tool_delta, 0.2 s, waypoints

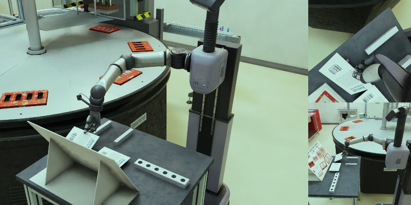R -302 846 1275, -43 59 -68, 31 80 51, 0, tips 13 32 104, 19 42 105, 5 44 105, -8 36 49. Base. Camera 1791, 1 47 88, 100 -3 0

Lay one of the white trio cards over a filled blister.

R518495446518513508500t501505498i500497499m500498499r500500500 B500500500
